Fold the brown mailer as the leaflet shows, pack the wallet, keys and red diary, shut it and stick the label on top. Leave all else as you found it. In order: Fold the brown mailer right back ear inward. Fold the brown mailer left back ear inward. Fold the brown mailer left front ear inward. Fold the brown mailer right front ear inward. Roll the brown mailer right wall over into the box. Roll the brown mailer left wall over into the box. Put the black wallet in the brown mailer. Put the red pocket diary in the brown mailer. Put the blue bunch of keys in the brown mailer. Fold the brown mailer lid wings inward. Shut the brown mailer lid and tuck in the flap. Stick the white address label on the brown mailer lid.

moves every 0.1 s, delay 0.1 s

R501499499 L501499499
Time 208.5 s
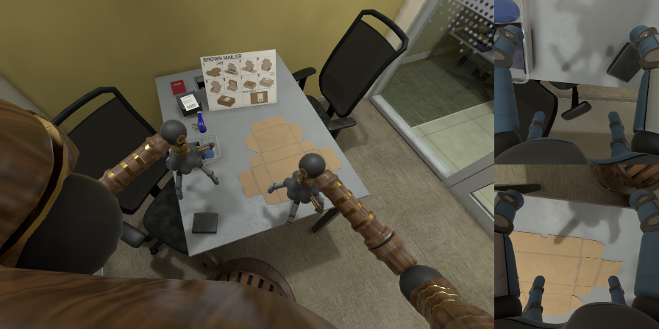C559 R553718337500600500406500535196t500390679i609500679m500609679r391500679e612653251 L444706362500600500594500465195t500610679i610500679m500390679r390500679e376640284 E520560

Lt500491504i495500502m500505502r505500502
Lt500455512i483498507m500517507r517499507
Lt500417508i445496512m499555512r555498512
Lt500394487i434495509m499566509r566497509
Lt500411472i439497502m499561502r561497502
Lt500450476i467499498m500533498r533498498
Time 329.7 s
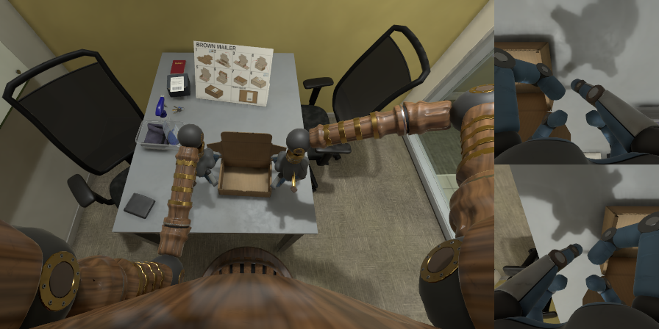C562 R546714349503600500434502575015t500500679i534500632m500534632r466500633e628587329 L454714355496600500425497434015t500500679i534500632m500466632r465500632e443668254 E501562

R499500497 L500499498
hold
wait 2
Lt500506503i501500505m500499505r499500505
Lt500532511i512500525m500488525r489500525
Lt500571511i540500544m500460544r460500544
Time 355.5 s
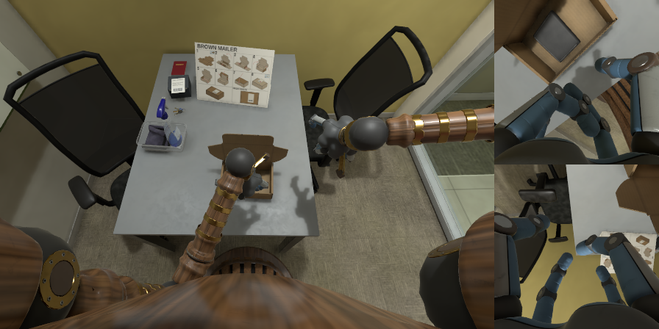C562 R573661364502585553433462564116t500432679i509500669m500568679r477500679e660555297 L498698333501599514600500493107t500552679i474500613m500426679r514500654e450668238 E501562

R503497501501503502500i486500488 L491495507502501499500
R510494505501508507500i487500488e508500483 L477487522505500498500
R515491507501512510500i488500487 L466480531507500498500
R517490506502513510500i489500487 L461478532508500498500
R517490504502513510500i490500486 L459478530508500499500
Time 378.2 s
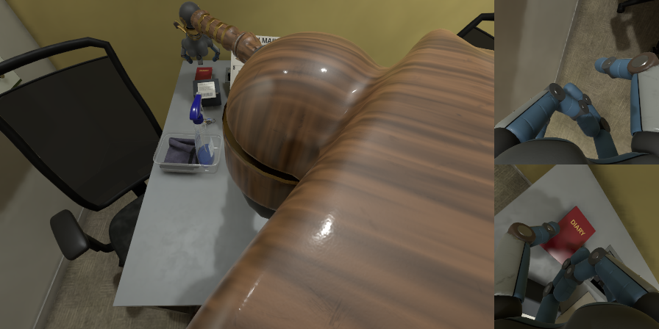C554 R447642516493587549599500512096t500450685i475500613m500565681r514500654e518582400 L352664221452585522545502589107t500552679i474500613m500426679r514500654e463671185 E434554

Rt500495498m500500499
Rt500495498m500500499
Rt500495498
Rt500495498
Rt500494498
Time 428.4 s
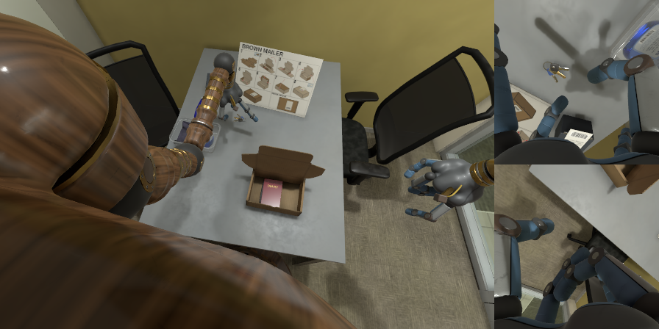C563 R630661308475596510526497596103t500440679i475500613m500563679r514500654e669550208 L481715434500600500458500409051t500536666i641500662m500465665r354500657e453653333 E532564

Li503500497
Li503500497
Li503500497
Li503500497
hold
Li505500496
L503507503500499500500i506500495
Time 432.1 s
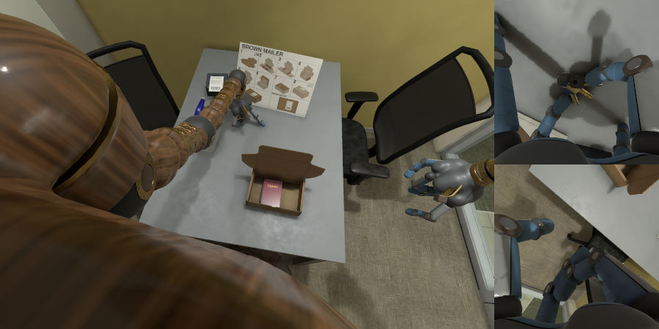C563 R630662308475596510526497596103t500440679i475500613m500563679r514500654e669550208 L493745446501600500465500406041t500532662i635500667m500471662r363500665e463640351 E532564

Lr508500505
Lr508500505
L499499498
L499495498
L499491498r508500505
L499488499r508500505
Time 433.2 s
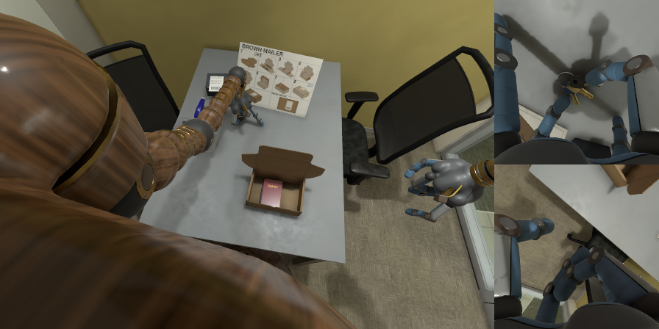C563 R630661308475596510527497596103t500440679i475500613m500563679r514500654e669550208 L493740445500600500465500406041t500532662i628500672m500471662r378500674e462642349 E532564

L497488500
L494472501
L492462501
L492460501
L495470501
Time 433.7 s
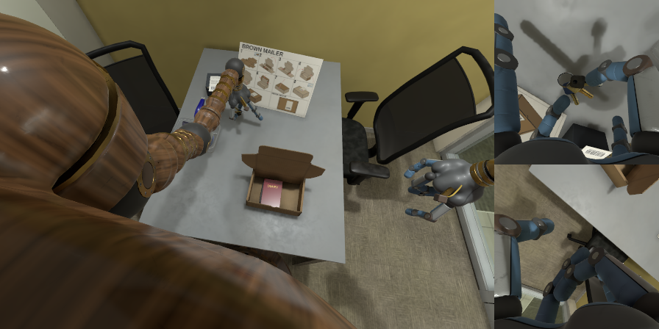C563 R629661308475596510526497596103t500440679i475500613m500563679r514500654e669550208 L491728446500600501465501406041t500532662i628500672m500471662r378500674e459644346 E532564

L497486500
hold
hold
L500496499
L501477495500499500500
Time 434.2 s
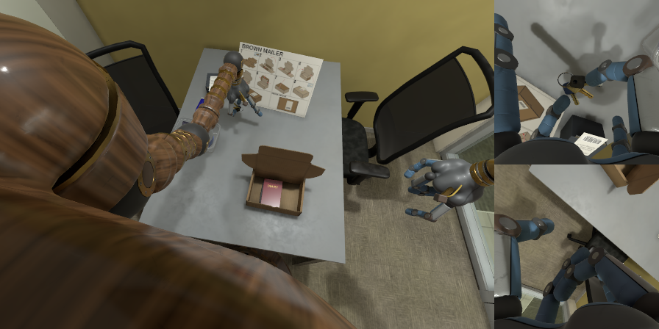C563 R629662308475596509526497596103t500440679i475500613m500563679r514500654e669550208 L490723446500600500465500406041t500532662i628500672m500471662r378500674e458644346 E532564

L501457491
L502447489500499500500
L502447489499498500500e497498503
L502447490e497496506
L502449491499499500500e499494508
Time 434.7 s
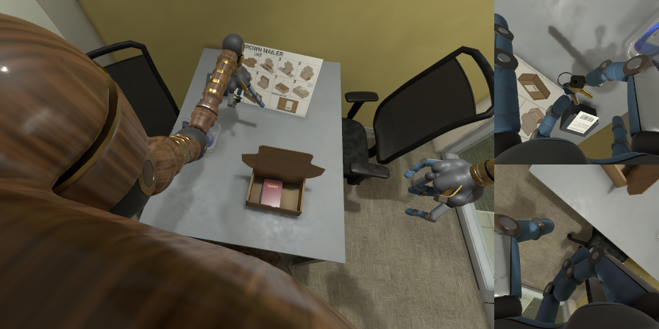C563 R629661308475596510526497596103t500440679i475500613m500563679r514500654e669550208 L491699442500600501468501405041t500532662i628500672m500471662r378500674e456646344 E532564

L502462493499499500500
L500475495
L500482495
L500483496499499500500
L501482497500499500500e495493508
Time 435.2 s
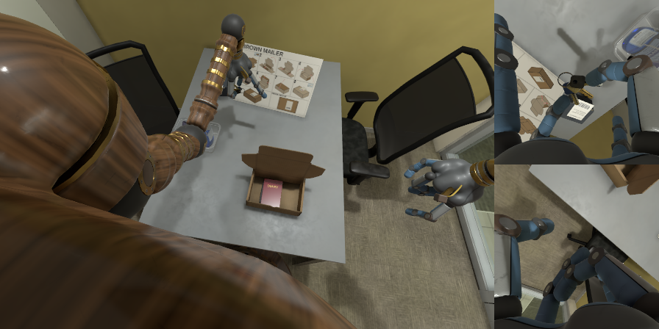C563 R629661308475596510526497596103t500440679i475500613m500563679r514500654e669550208 L492682438500600500469500405041t500532662i628500672m500471662r378500674e456645345 E532564

L501481497e478488513
L500480495e463483518
L499478492499499500500e459479519
L500476490499498499500e463477519
L501474489499498499500e467476517
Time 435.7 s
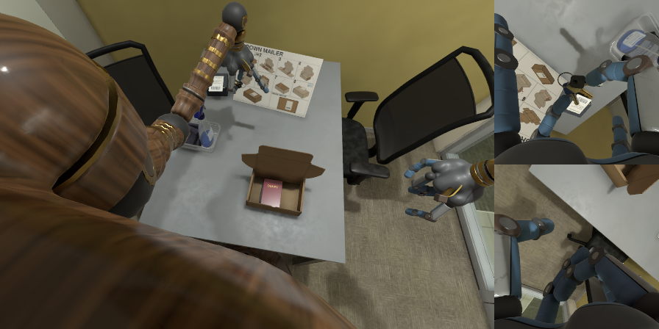C563 R630661308475596510526497596103t500440679i475500613m500563679r514500654e669550208 L493672436499600501470501404041t500532662i628500672m500471662r378500674e443639351 E532564

L505473479499497499500e466475515
L509471466499495499500e463474512
L511477455499494499500e467480506
L513486449499493499500e475487501
L515493447498493499500e482493498
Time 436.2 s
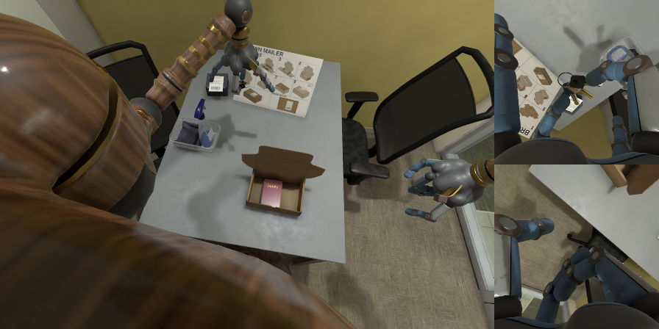C563 R630661308475596510526497596103t500440679i475500613m500563679r514500654e670550208 L497659419499600502479501402041t500532662i628500672m500471662r378500674e424627357 E532564

L515496447498493499500e487496497
L516498447498492499500e491498498
L516497447498492499500e492496500
L515497447499493499500e491488505
L515497447499493499500e490480511
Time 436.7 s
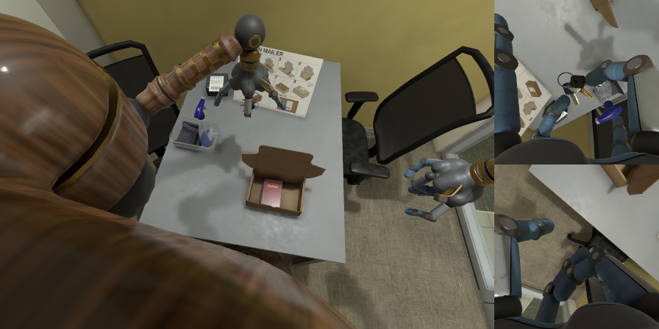C563 R630661308475596509526497596103t500440679i475500613m500563679r514500654e669550208 L505657391500600501493501400041t500532662i628500672m500471662r378500674e415626355 E532564

L515498447498492500500e493475517
L515499447498492500500e497472520
L516500447499493499500e501470522
L516501447499493499500e506469524
L515502447498492499500e513465527
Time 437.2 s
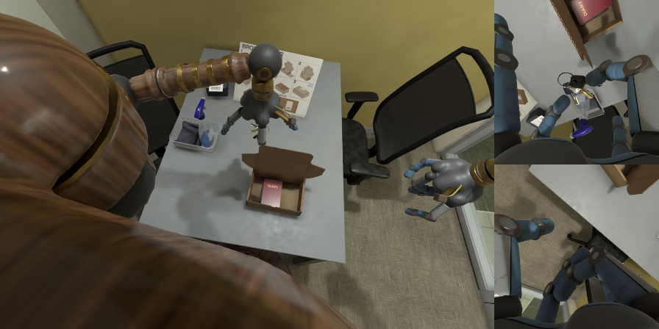C563 R630661308475596509526497596103t500440679i475500613m500563679r514500654e670550208 L513657363499600502508502400041t500532662i628500672m500471662r378500674e412612364 E532564

L515502447498492499500e521464528
L515502447499493499500e529471526
L515502447499493499500e535494516
L514512453498494499500e531516503
L511525463498495499500e523526494
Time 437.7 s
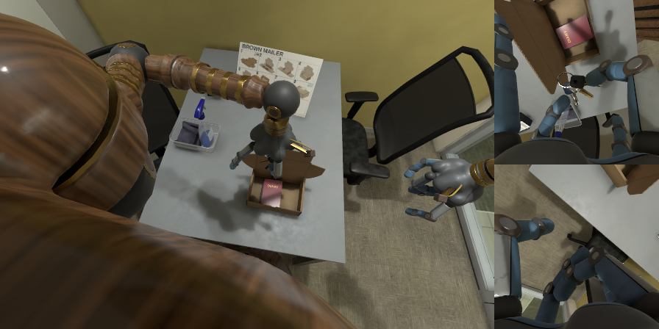C563 R630661308475596509526497596103t500440679i475500613m500563679r514500654e669550208 L521659335499600501522501402041t500532662i628500672m500471662r378500674e425598376 E532564

L506537477499497499500e510524491
L501544490e498520489
L498547498e494516489
L498548500e494515489
L499547501e492523483
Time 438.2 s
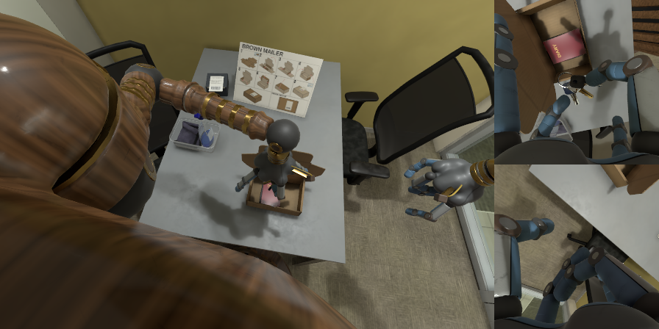C563 R630661308475596510527497596103t500440679i475500613m500563679r514500654e669550208 L523682327500600500526500403041t500532662i628500672m500471662r378500674e430610372 E532564

L499546502t500498500m499506497
L500545505
L501543511
L502540515e502507495
L503537516e504506496
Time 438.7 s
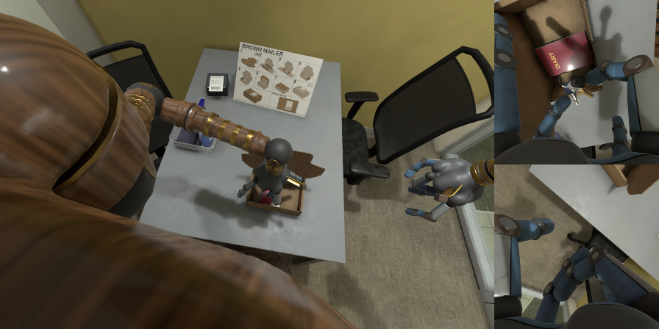C563 R630661308475596510527497596103t500440679i475500613m500563679r514500654e669550209 L524707331500600500525500403041t500533664i628500672m499472662r378500674e427620365 E532564

L502534513e504507495
L501532508e504509494
L500529503e505509494
L499528500t500497498m500504498e505510494
L499525500e504509494
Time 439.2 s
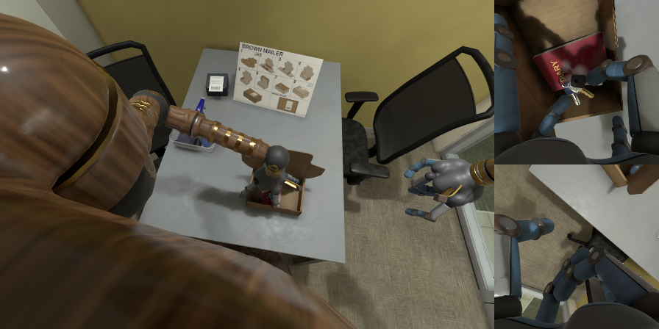C563 R630661308475596510526497596103t500440679i475500613m500563679r514500654e669550208 L525726336500600500525500403041t500533664i628500672m499472662r378500674e429625362 E532564

L499521500e504508494
L499516500e504506496
L499513500
L499507500
hold
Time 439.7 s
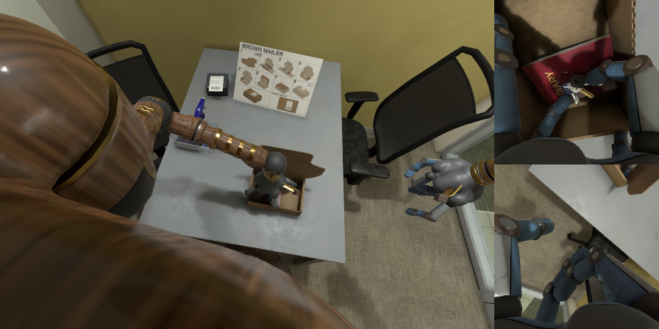C563 R630661308475596510526497596103t500440679i475500613m500563679r514500654e669550209 L525736336500600500525500403041t500532663i628500672m499471663r377500673e431628359 E532564

hold
Lt500498499i503500498m500503498
Lt500499500i501500500m500501500r501500500
Lt500501500m500499500r500500501
Lt500502500m500498500r500500501
Lt500503502i499500501m500497500r501500501
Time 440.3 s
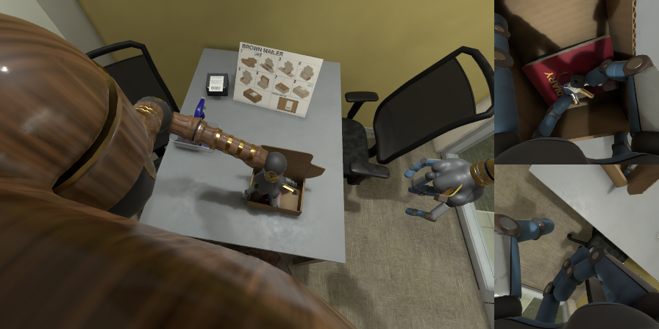C563 R630661308475596510526497596103t500440679i475500613m500563679r514500654e669550209 L525736336500600500525500403042t500533663i628500672m499471663r374499672e431628359 E532564

Li500500501m500496500r503500501
Lt500506506i505500497m500491506r498501499
Lt500507506i510500493m501490507r489501492
Lt500508506i507500495m501490507r486501490
Lt500505502i511500491m501490506r483501487
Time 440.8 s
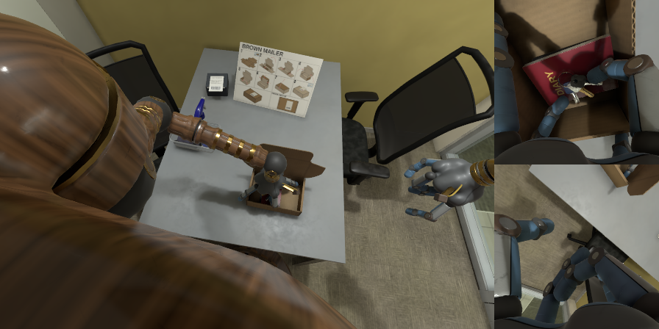C563 R630661308475596510526497596103t500440679i475500613m500563679r514500654e669550209 L526735336500600500525500403050t500536666i634500668m499466666r368500668e430628359 E532564

Li510500492m501490505r490500492
Lt500503499m501490505r494500496
Li505500495m501490505
Lt500501499m501489506
hold
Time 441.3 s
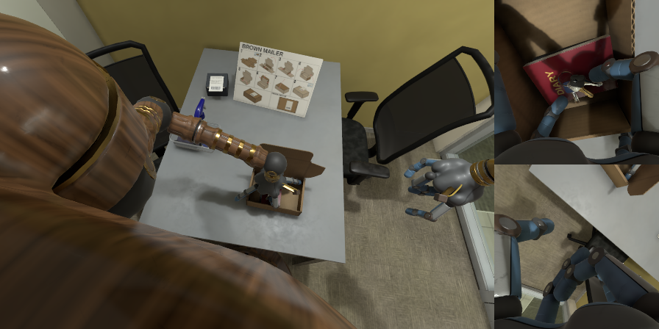C563 R630661308475596510526497596103t500440679i475500613m500563679r514500654e669550209 L526735336500600500525500403054t500539665i644500659m500465667r354500658e430628359 E532564

Lm502488506
Lt500499500
Lm502487507
Lt500498500
Lt500498499
L498492500t500499501m501487506
L498478500t500500502
L499468500
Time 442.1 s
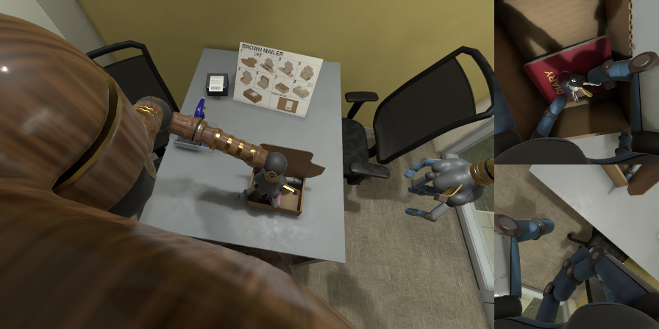C563 R630661308475596510526497596103t500440679i475500613m500563679r514500654e669550209 L525734336500600501525501403059t500536665i645500657m501458671r354500658e430628360 E532564

L499465498t500501502m500499500e498487509
L497466492m500503499e499488509
L495467484t500501501m499509496e499491506
L494471475m499510496
L493475469
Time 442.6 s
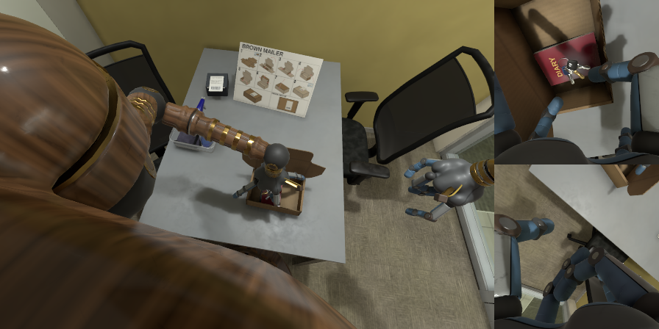C563 R630661308475596510527497596103t500440679i475500613m500563679r514500654e669550208 L524716332501600500526500403063t500537668i646500657m501455672r354500658e427622363 E532564

L492477466m500504498
L491478466
L494485477
L497494491
hold
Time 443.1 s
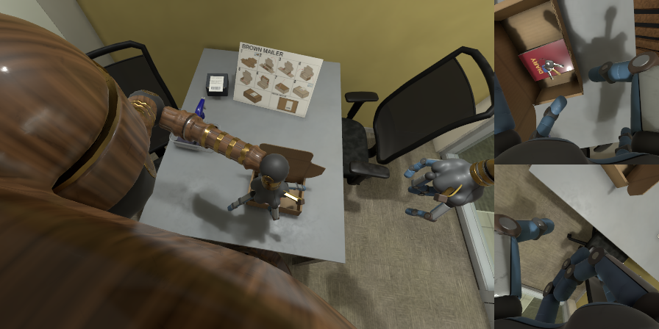C563 R630661308475596510526497596103t500440679i475500613m500563679r514500654e669550209 L521704317501600500525500403056t500538668i646500657m500462668r354500658e427624361 E532564

hold
hold
hold
L498500499
hold
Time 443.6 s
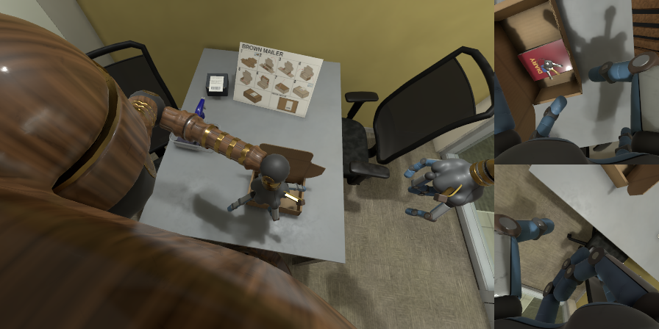C563 R630661308475596510526497596103t500440679i475500613m500563679r514500654e669550209 L521704317500600500525500403056t500538668i646500657m500462668r354500658e427624361 E532564

hold
hold
Lt500493501i490499509m500501503r510499508
Lt500473506i460498526m500497513r541498526
Lt500453502i426496533m499505518r574497532
Lt500445490i404496523m499504516r596497523
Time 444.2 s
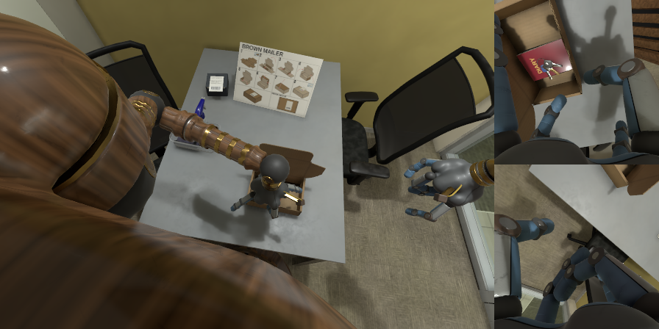C563 R630662308475596510526497596103t500440679i475500613m500563679r514500654e669550209 L521704317500600500525500403041t500520674i623499675m500460678r378499675e427624361 E532564

Lt500459484i430497509m499508507r571498509
Lr539499500
Lt500497497i484499498m500506500r517500498
Lt500505504i488500496m500505498r511500496
Lt500511508i486502485m500508486r513501485
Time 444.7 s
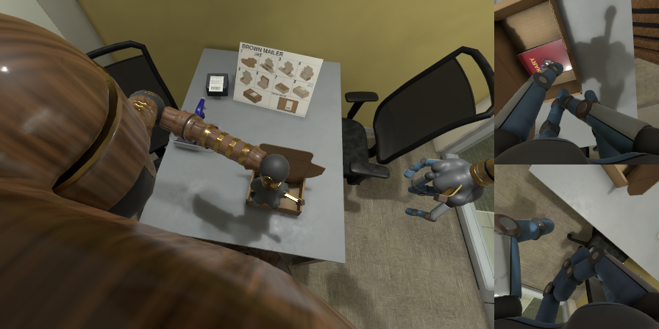C563 R630662308475596510526497596103t500440679i475500613m500563679r514500654e669550209 L521704317500600500525500403000t500474662i538495690m499466690r463497691e427624361 E532564

Lt500512509i488504463m501505464r511503463
Lt500516510i505504449m501497450r495503449
Lt500521513i512503460m501497456r487502460
Lm501502474
Lm500496492r495500494
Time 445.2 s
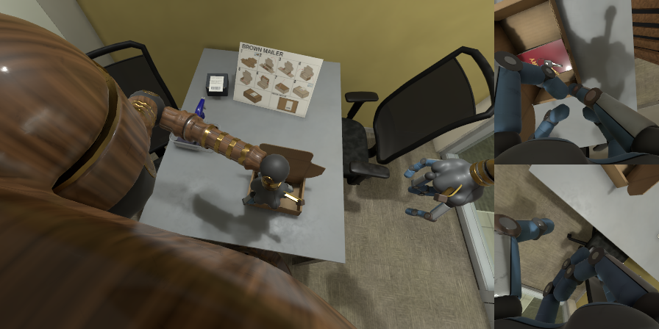C563 R630662308475596510526497596103t500440679i475500613m500563679r514500654e669550209 L521704317500600500525500403007t500496677i530500635m500469637r469500636e427624361 E532564

Lt500502501i503500498m500497496r498500498
hold
Rt500506502i500500510m500497502r499500504
Rt500535503i507501537m500492507r491501513
Rt500560496i530503562m499478509r474502527
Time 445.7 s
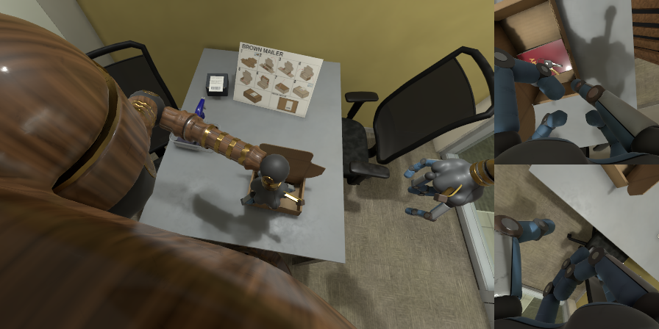C563 R630662308475596510526497596098t500444681i474500616m500562681r511500658e669550209 L521704317500600500525500403015t500500679i535500632m500466632r466500632e427624361 E532564

Rt500575480i545504566m499479508r466503526
Rt500555477i555504556m499479503r480502512
Ri530500521m500488501
Rt500516490i529497516r493501502
Rt500510493i534492515m500493497r499500499
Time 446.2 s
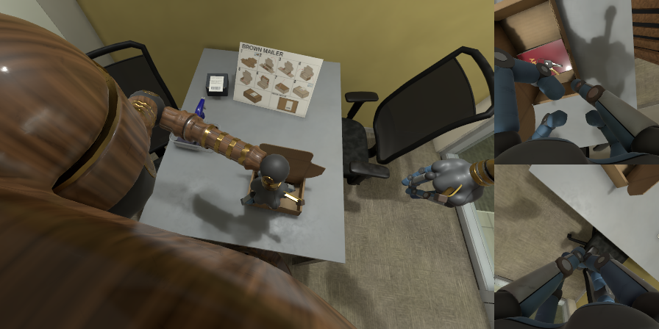C563 R630662308475596510526497596012t500506676i493519671m499537690r470503689e669550209 L521704317500600500525500403015t500500679i535500632m500466632r466500632e427624361 E532564

Rt500504497i532493505m500487485r507499487
Rt500502498i532487483m501494463r502497465
Rt500497501i530488464m500502448r494497450
Rt500494502i518490467m501509459r488498460
Rt500494503i512494482r489499479
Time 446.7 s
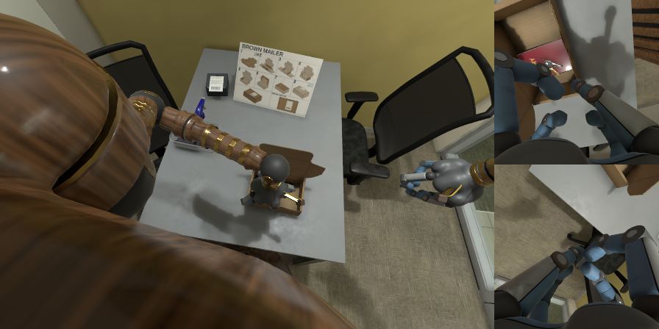C563 R630661308475596510526497596004t500504677i525506646m500527644r475500645e669550209 L521704317500600500525500403015t500500679i535500632m500466632r466500632e427624361 E532564

Ri507496496m500506497
Ri504498496m500502498r497500498
Ri502499496
Rt500501500i501499497 B495497506
Ri500499499 B484492519
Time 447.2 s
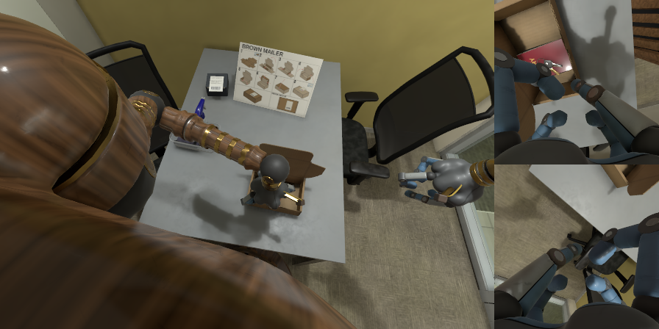C563 R630662308475596509527498596015t500499679i534501632m500534632r466500632e669550208 L521704316500600500525500403015t500500679i535500632m500466632r466500632e427624361 E532564

B470485534
B459480546
B452475555
L499499497501500500500 B449473560
B449473559
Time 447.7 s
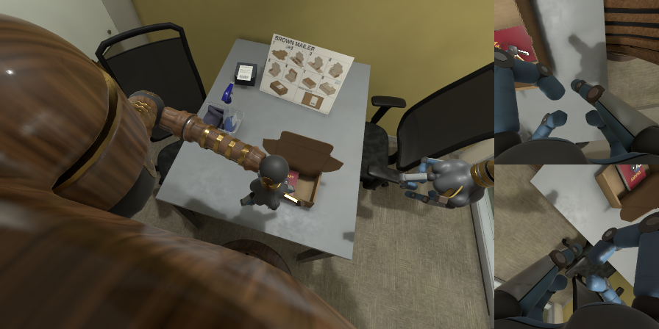C563 R629661307475596510527497596014t500500679i534500632m500534632r466500632e670550206 L521704316500600500525500403015t500500679i535500632m500466632r466500632e431625366 E532564

B454476554
B462480546
B472485534
B485492518
hold
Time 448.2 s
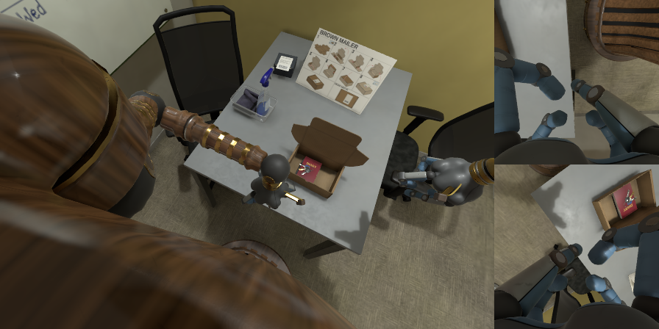C563 R630661309475596510526497596014t500500679i534500632m500534632r466500632e670551211 L521704318500600500525500403015t500500679i535500632m500466632r466500632e429625364 E532564

hold
hold
hold
hold
hold
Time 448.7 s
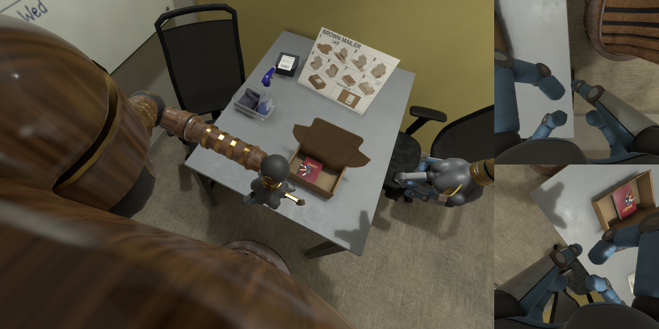C563 R630662308475596509526498596014t500500679i534500632m500534632r466500632e669550208 L521705316500600500525500403015t500500679i535500632m500466632r466500632e427624360 E532564

hold
hold
hold
hold
E491499
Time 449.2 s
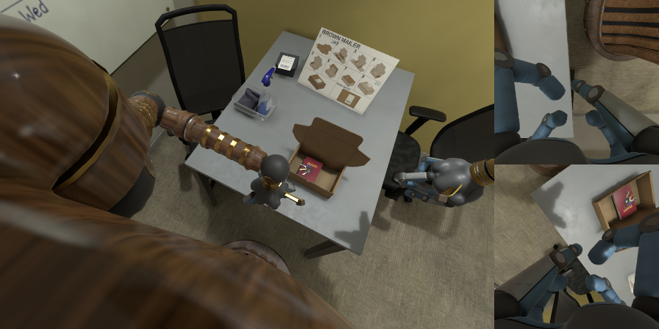C563 R630662308475596510526497596014t500500679i534500632m500534632r466500632e669550209 L521704317500600500525500403015t500500679i535500632m500466632r466500632e427625361 E532564

E468498
E436496
E409495
E398494
E408495
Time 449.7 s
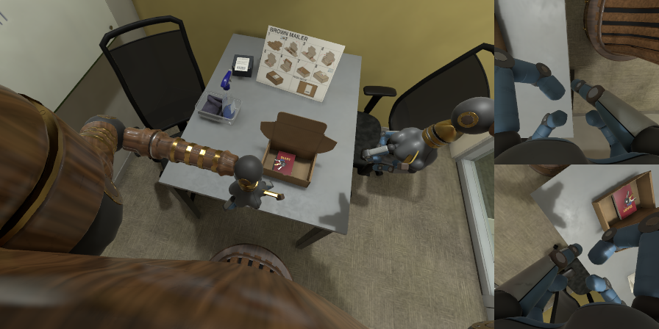C562 R605662340473596502499497600014t500500679i534500632m500534632r466500632e670551255 L498705319500600500551500414015t500500679i535500632m500466632r466500632e396625336 E516563

E437496
hold
hold
hold
hold
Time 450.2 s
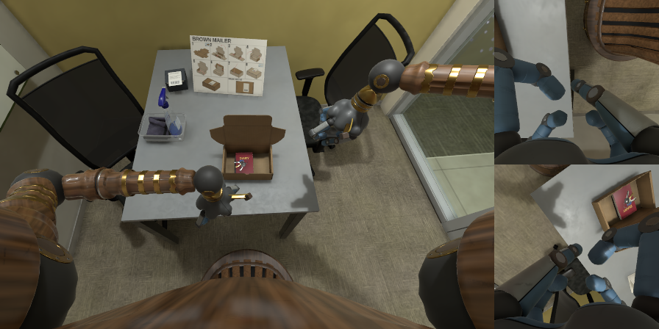C561 R573662364473596495472497596014t500500679i534500632m500534632r466500632e659551300 L475705314500600500572500431015t500500679i535500632m500466632r466500632e372625303 E500562

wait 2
R499504512507498499500 L499503512503507499500
R499510525514495498500 L500506525506514497500
R499512530517494498500 L500507530507516496500
R499513531518494498500e498510504 L499507529507517496500e494481513
R497516527517494499500e497514504 L499506528507517497500e495480514
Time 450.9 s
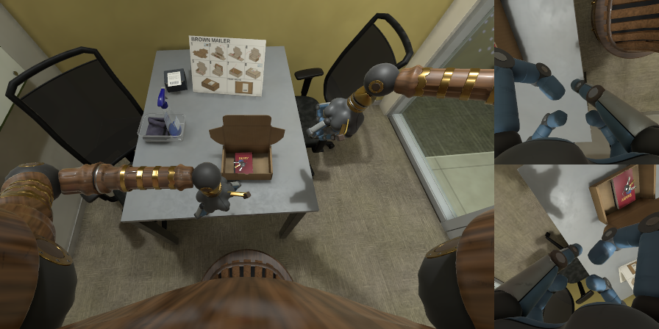C561 R572666373475597509466483593014t500500679i534500632m500534632r466500632e658554301 L476707323504600507560503420015t500500679i535500632m500466632r466500632e371621307 E500562

R493520521516492499500 L500505527508516497500e495482512
R486529509512488501500 L499505526508516497500e495483510
R479537494507486502500 L499505525507517497500e495483509
R476539483503486503500 L499504525507516497500e495483509
R476538478500486504500 L499504523508516497500e496483509
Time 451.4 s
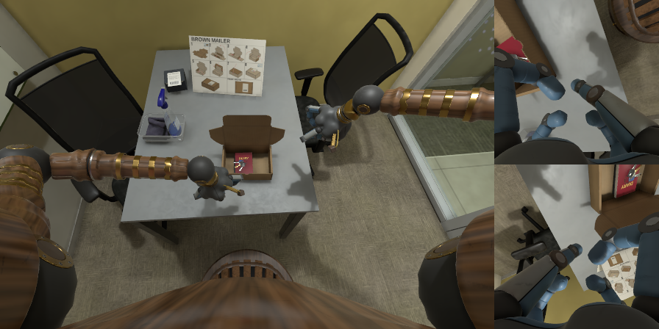C561 R567680382471592525450463579014t500500679i534500632m500534632r466500632e656565303 L476711339512598517533512406015t500500679i535500632m500466632r466500632e369611313 E500562

R475538477500486505500 L498504521508516497500
R474538480502485505500 L498504521507517497500
R475538485505485505500 L498503520507517497500
R476536491508486505500e488529506 L498503519508516498500
R477533494510486505500e487526507 L497503518508516498500
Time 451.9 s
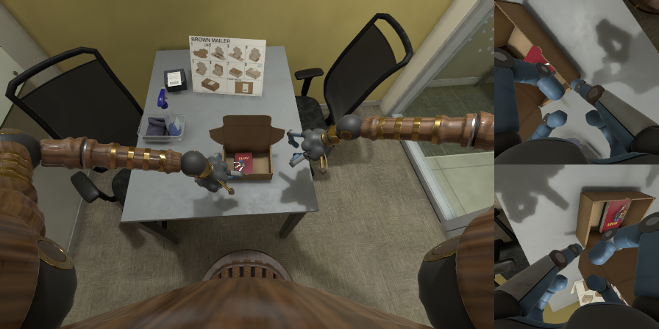C561 R553701372458589519434456561014t500500679i534500632m500534632r466500632e652581306 L476713352524594524503524403015t500500679i535500632m500466632r466500632e367602318 E500562

R478531496510487504500 L497503517507516498500
R479530496511487504500 L496502515507516498500
R480528494511488504500 L495502514508516499500e502482511
R488516496507493502500 L495502513508516499500e503482512
R496504498 L495503512507516499500
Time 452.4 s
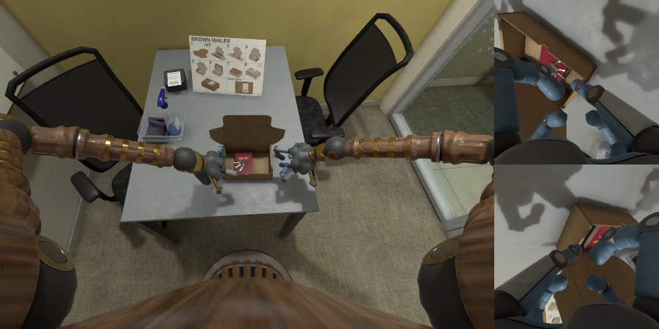C561 R541719370445581522426441533014t500500679i534500632m500534632r466500632e645594309 L475715361534589529475538411015t500500679i535500632m500466632r466500632e367593322 E500562

R500499499500500500500 L494503511507517499500
L493503509508517499500
L492502507508516499500
L491503506507516500500
L490503506507516500500
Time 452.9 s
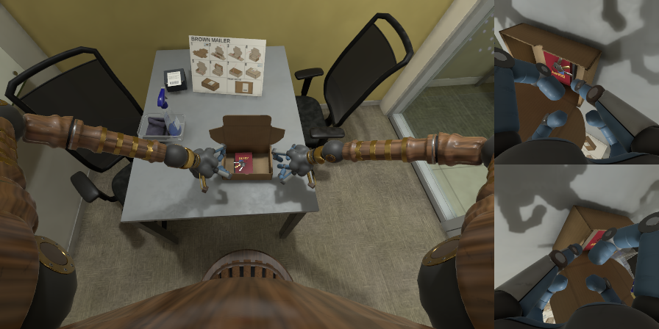C561 R540720370444580523426440530014t500500679i534500632m500534632r466500632e644595309 L472716367545585528450550430015t500500679i535500632m500466632r466500632e367586325 E500562

L490504505508516500500
L489504503508516500500
L488504501507516500500
L487504501507516501500
L488504500507515501500
